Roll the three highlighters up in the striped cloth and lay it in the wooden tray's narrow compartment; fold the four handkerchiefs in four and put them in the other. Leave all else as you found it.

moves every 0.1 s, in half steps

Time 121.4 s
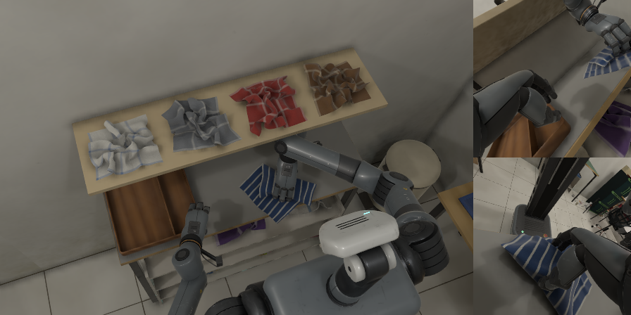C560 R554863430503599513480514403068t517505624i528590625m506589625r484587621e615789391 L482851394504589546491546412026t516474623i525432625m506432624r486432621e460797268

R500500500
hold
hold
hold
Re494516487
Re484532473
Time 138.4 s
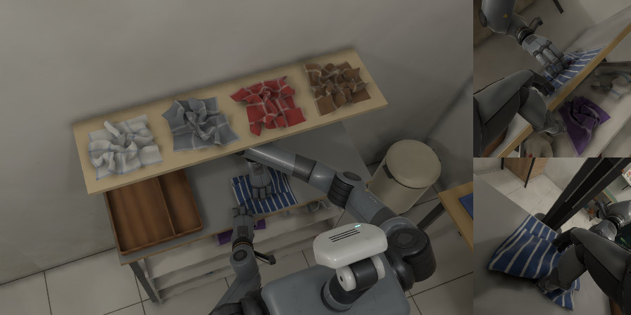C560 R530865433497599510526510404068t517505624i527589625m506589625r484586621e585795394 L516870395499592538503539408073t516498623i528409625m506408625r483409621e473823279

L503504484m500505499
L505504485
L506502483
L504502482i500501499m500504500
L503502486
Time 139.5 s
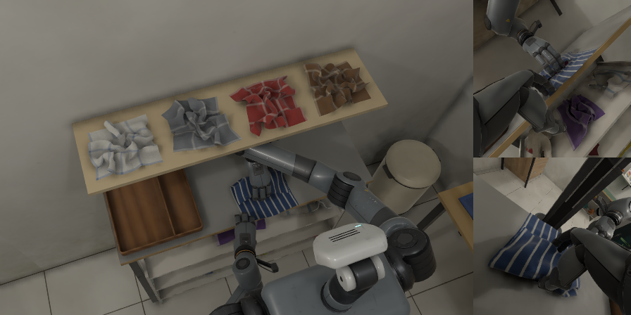C560 R530865433497599510526510404068t517505624i527589625m506589625r484586621e585795394 L518870390499592539503539408072t516498623i528409625m506409625r483409621e474822273

R500502500498500499500
R499506502494500498500
R499506502494500498500
hold
Rr500498500
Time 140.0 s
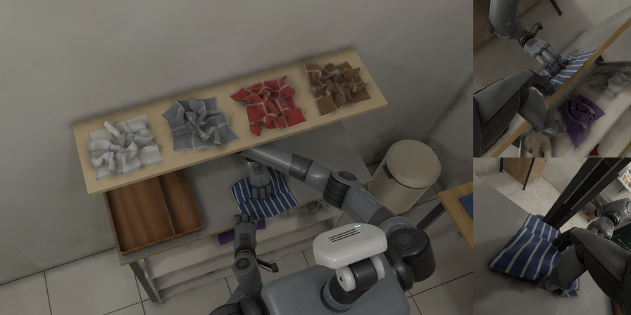C560 R530865433498600507526507404068t517505624i527589625m506589625r484586621e581794394 L518870390499592539503539408072t516498623i528409625m506409625r483409621e474822273

Rt500504500i500499500m500499500r500500501
Rt500498500i500503500m500504500r500506500e504494506
Rt500496500i500504500m500505500r499507500
Rt500495500i500504500m500505500
Rt500497500
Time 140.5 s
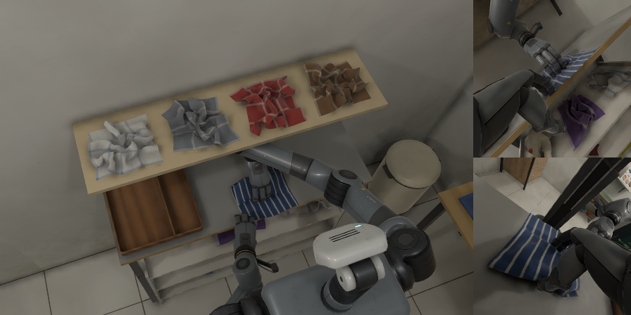C560 R530865433498600507526507404076t517500624i528593625m506593625r483593621e582793394 L518870390499592539503539408072t516498623i528409625m506409625r483409621e474823273

Ri500501500
hold
Rt500497500i500503500m500505500r500503500
Re504492506
Rm500505500
Rm500504500
Rt500498500i500502500m500505500r500502500
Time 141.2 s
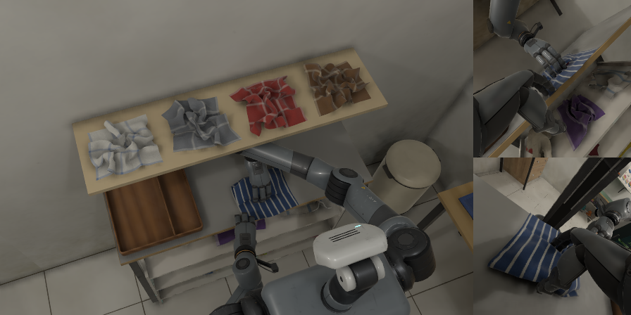C560 R530865433498600507525507404083t517497623i528596625m506597624r483596621e582792395 L518870390499592539503539408072t516498623i528409625m506409625r483409621e474823273

Rm500505500 Lm500503500
hold
hold
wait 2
R501494498506500502500m500501500
R504486495511500504500t500501500i500499500m500499500
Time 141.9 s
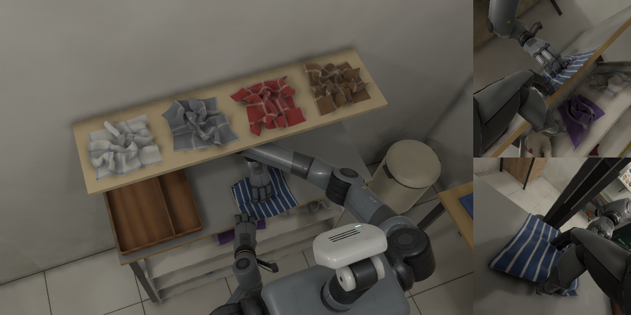C560 R530865432498600508526508404088t517495623i528598625m506601625r483598621e584793396 L518870390499592539503539408072t516498623i528409625m506409625r483409621e474823273

R515486482509500503500m500497500
R523490470504502501500r500499500
R529494466500504500500m500498500
R533496467498504499500t500503500i500498500m500497500r500497500e557508501
R535498474496508499500i500499500m500499500r500495500e550502503
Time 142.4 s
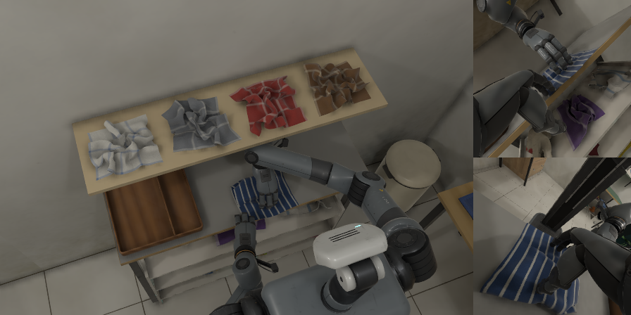C560 R537862425497599513524513404084t517497624i528596625m506597624r483597621e601798396 L518870390499592539503539408072t516497623i528409625m506409625r483409621e474822273

R535496480494514500500t500506501i500497500m500498500r500495500e546506497
R533494484492522499500t500502500i500497500m500496500r500498500e544508494
R533494486492526499500t500503500i500499500m500499500r500498500
R532494488492528499500t500500499i500499500m500498500
R530492494492528499500t500499500r500498500
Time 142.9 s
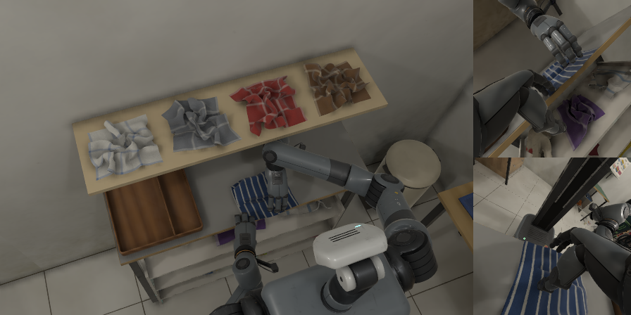C560 R546861420499600507503507400076t517502624i528594625m506594624r483592621e614800394 L518870390499592539503539408072t516498623i528409625m506409625r483409621e474823273

R525494496494524500500t500504500i500497500m500497500
R518498496496516501500t500502500i500499500
R509500499496508499500t500502500m500499500
R502500501498502499500t500506500i500497500m500498500
Rt500501500i500500499m500499500
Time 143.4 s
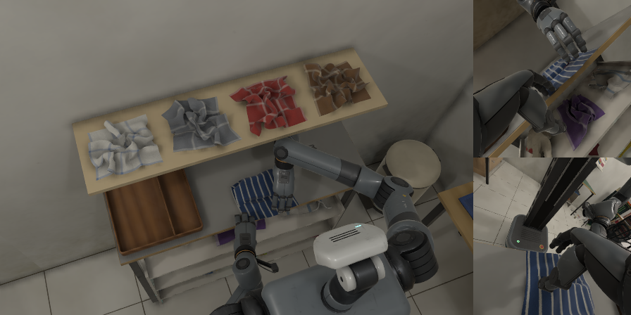C560 R550860419500600503490503401071t517505624i528592625m506592624r483590621e619801393 L518870390499592539503539408072t516497623i528409625m506409624r483409621e474823273

Rt500504500i500498500m500498500
R500500500500502500500t500497500i500499500r500499500
R504498499498508499500 L500502500
R509496499497514501500t500498500i500498500m500498500r500498500 L500500500t500499500i500501500r500501500
R516496497496524501500 L500496500496502501500t500496500m500502500r500505500
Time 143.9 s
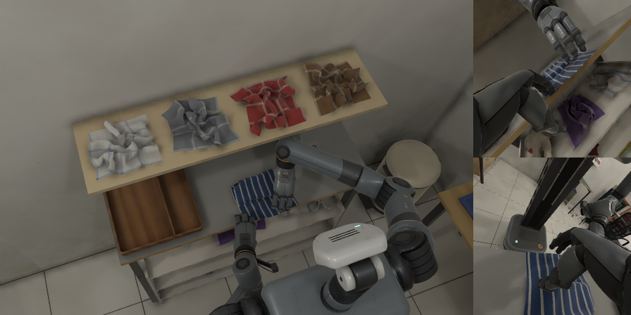C560 R551859419500600502485502401068t517505624i527589625m506590625r484590621e621801392 L518870390499592538503538408072t516497623i528409625m506409625r483409621e474823273

R520496497494532500500t500502500i500498500m500498500r500498500 L499492502t500499500m500501500r500501500
R522494497493534502500t500504500i500498500m500499500 L499492502t500496500m500501500r500504500
R520494497493534502500t500502500i500498500m500498500r500498500 L499492502t500501500i500501500r500499500
R518496496495534502500t500502500i500498500m500499500 L499492502
R517498495495534502500t500505500i500496500m500498500r500498500 L499494502t501500500m500502500r500499500
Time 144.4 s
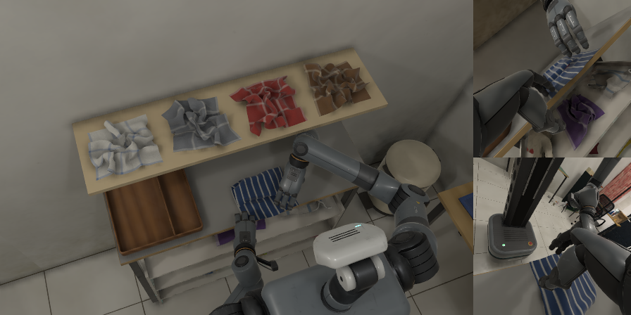C560 R556858418499600497455497411063t517507624i527586625m506587625r484587621e631803387 L518868390499593537502537407068t517495624i527410625m506411625r484412621e472822275

R514498496495534502500t500501500i500499500m500499500 L499496502t500497500m500501500
R513498498497534503500t500505500i500497500m500498500r500498500 L501496503t500491500i500503500m500502500r500502500
R510500497497534503500t499500500i500499500m500499500r500498500 L501498504500502500500t500498500m500502500
R510500495497534503500t500504500i500497500m500499500r500497500 L502498505t500499500i500504500m500504500r500504500
R508500494496534505500t500499500i500499500m500498500 L502498507t500499500i500499500m500501500
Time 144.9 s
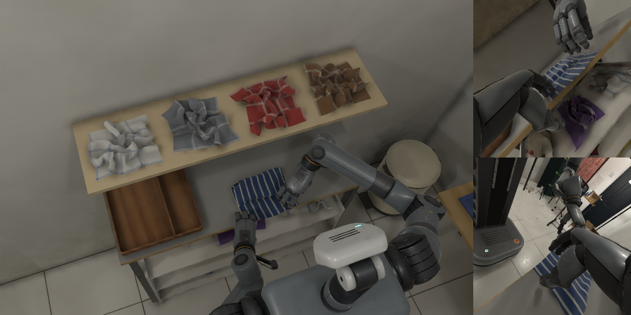C560 R559858417495600495428492431057t517511624i527583625m506585625r484584621e641804379 L518868391499593537501537407061t517491624i527413625m506414625r484413621e471822276

R508500496498534506500t500502500i500498500m500499500r500498500 L502498507t500493500i500502500m500501500r500503500
R508502496498534506500t500506500i500496500m500498500 L504498508502502501500t500498500i500501500m500502500
R508502496498534506500t500501500i500498500m500496500r500498500 L504498508t500499500i500504500m500504500r500503500
R506502496498534506500t500503500i500498500m500498500 L503498510503502499500i500504500
R506500496498534506500t500499500m500498500r500498500 L503498510t500499500i500504500m500504500r500504500
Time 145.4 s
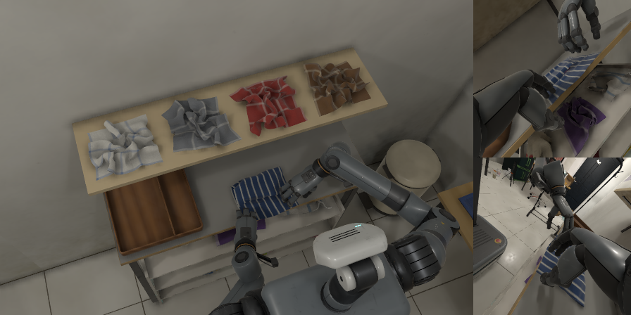C560 R561858416487599495410487457050t517514624i527580625m506582625r484582621e649806369 L519867393500593538500538407054t517488624i527417625m506418625r484418621e472823277

R506502496498534506500t500501500i500499500r500498500 L503498510t500501500i500500499m500501500
R506502496498534506500t500505500i500497500m500498500r500497500 L504498508t500495500i500502500m500502500r500503500
R505502498498534506500t500500499i500499500m500499500 L504498508502502501500t500499500i500502500m500502500
R505502498498534506500t500504500i500497500m500498500r500498500 L504498508t500498500m500501500r500503500
R503502497500534506500t500499500i500499500m500498500 L504500508t501492499i500506499m500503499
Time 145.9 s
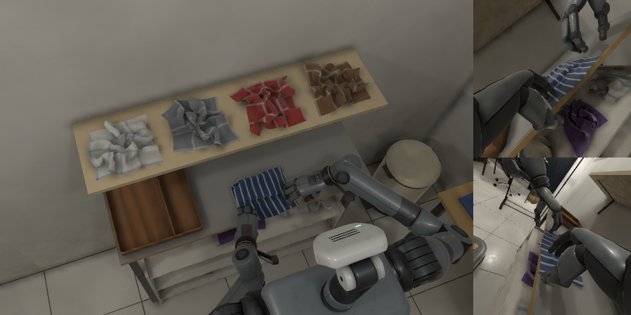C560 R562858415481598498402481489046t517517623i526578625m506580625r485578621e655807358 L519867396500592539499539408049t517486624i527420625m506420625r485422621e472824279

R504504495500534506500t500502500m500499500r500498500 L504500508t500496500i500505500m500505500r500503500
R503504497500534506500t500506499i500496499m500498499r500498500 L502500505502500501500t500499500i500501500m500501500
R501504496500534506500t500501500i500498500m500496500r500497500 L502500505t500496500i500503500m500502500r500502500
R498506495499534508500t500502500i500498500m500499500r500498500 Lt500499500i500501500
R496506494501534509500t500499500m500499500r500498500 L501500503t500494499i500504499m500503499
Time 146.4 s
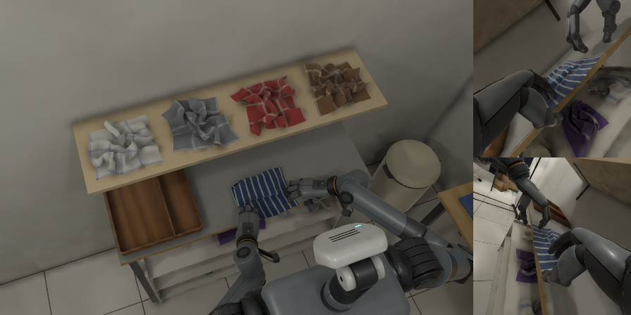C560 R562859414475597505406474521039t517520623i526574624m506576624r485575621e658810345 L520867397500592540499540408039t517480623i526425624m506424624r485425621e473824281

R494508494504534508500t500501500 L501500503t500501500i500501500m500502500
R488510492504534506500t500504500i500498500m500498500r500498500 L501500503503502499500t500497500i500502500m500501500r500501499
R486512491504534506500t500499500i500501500m500499500 L501500503t500492499i500504500m500502500
R484512492504534506500t500503500i500498500m500499500r500498500 L499502502t500500501i500500501m500500501r500501500
R482512491506534506500t500499500m500498500 L501502503t500503500i500500501m500501500r500501500
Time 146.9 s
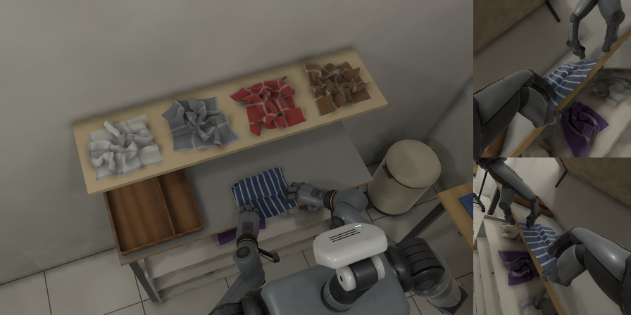C560 R559862413472595517419467549037t517521623i526574624m506576624r485573621e648819325 L521867398501591541498541409030t517474623i526428624m506426624r485426621e473824281

R480516491506534506500t500501500i500499500m500499500r500498500 L501502503t500505500m500501500r500502500
R481518489506534506500t500505499i500498500m500498500 L501502503t500502500i500501500m500502500
R480520491506532506500t500501500i500499500m500497500e411510422 L501504503t500499500i500502499m500502500r500502500
R483520494507526505500t500502500i500498500m500499500e429502443 L501506503502500501500t500496500i500504499m500501500
R487518495506518502500t500498500i500499500m500499500e449500463 L501506503t500499500i500501500m500501500
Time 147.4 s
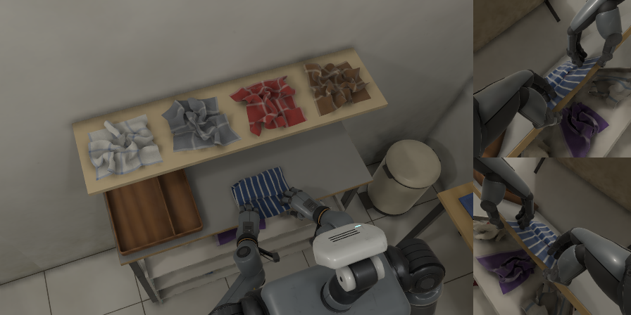C560 R554867411473591530439459568031t517524623i526571624m506572624r485571621e626824304 L521868399500591541498541409032t517477623i526429624m506428624r485428621e474825281

R494510498504508501500t500501500e471500481 Lt500496500i500503500m500501500
Rt500498500m500498500e489498494 Lt500501500i500499500
Ri500501500
R500500500
hold
